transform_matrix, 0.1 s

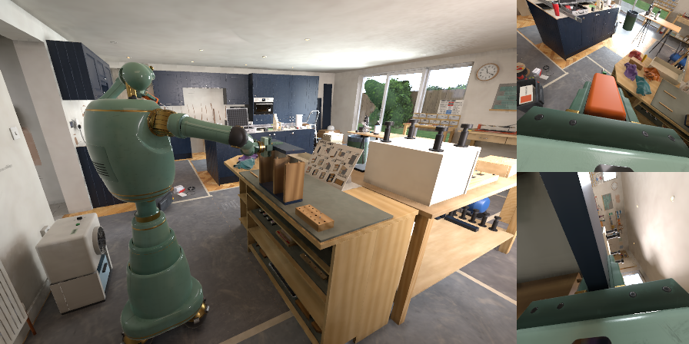R 577 -522 1165, 84 -54 -2, 2 -2 100, 18. L 443 493 1441, 88 2 -48, 1 -100 -2, 42. Base. Camera -559 -1092 1431, 80 51 -32, 54 -84 -1
right matrix: 0.542 0.017 0.840 0.577 0.841 -0.019 -0.541 -0.522 0.006 1.000 -0.024 1.165; gripper: 0.018
left matrix: 0.482 0.007 0.876 0.443 -0.015 -1.000 0.016 0.493 0.876 -0.021 -0.482 1.441; gripper: 0.042
base: 0.000 0.000 0.000

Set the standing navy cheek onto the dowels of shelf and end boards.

right matrix: 0.540 0.000 0.842 0.576 0.842 0.004 -0.540 -0.519 -0.004 1.000 0.002 1.149; gripper: 0.000
left matrix: 0.479 0.007 0.878 0.442 -0.014 -1.000 0.016 0.494 0.878 -0.020 -0.479 1.442; gripper: 0.032
